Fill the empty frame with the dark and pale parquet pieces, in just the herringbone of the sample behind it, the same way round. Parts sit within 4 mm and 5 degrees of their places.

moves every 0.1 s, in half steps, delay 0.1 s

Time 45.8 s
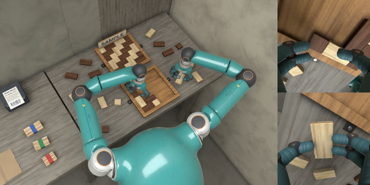C561 R576841460501600499407502537028t500475630i512521630m488521630e642777427 L511844438500600499592500461044t500531629i512470631m488470631e447790404

R461500486499480502500 L434500523500464500500e457494481
R462500484499480502500 L432500522500464500500e460494481
R462500484500480500500 L432500522500462500500e461496479
R464498486500480500500 L432500522500462500500e463502480
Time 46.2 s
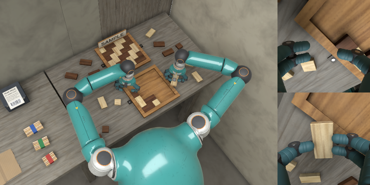C561 R567841457501600500402501522028t500475630i512521630m488521630e637777432 L497844443500600499599500489044t500531629i512470631m488470631e438789400

R464500486500480500500 L433502520500464500500e468504483
R462500484500480500500 L433500520499464502500e471502483
R461498486500482500500 L434496523502464501500e473496482
R461500486500482500500 L435500522502464501500e473494479
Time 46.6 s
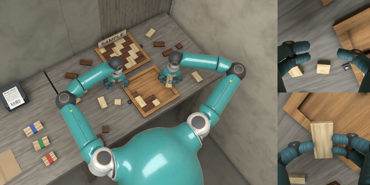C561 R559841454501600500400501508028t500475630i512521630m488521630e632778436 L482844448500600499599500516044t500531629i512470631m488470631e431789395

R462502484500480500500 L433502520500462500500e475496481
R462500484499480502500 L433500520500462500500e476498482
R462500484499480502500 L432500522500464500500e482504488
R462498484500480500500 L432498522502464501500
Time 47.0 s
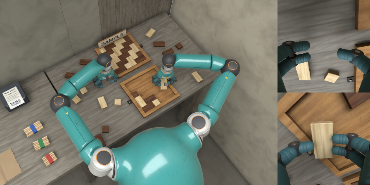C561 R552841451501600499400501494028t500475630i512521630m488521630e625779441 L469844452500600499592500540044t500531629i512470631m488470631e426789391

R461498486500480500500 L433500520501464503500
R461500486500480500500 L433500520499464502500
R462500484500480500500e467498517 L435500522500464500500
R462500484502482501500e464494514 L434500523500462500500
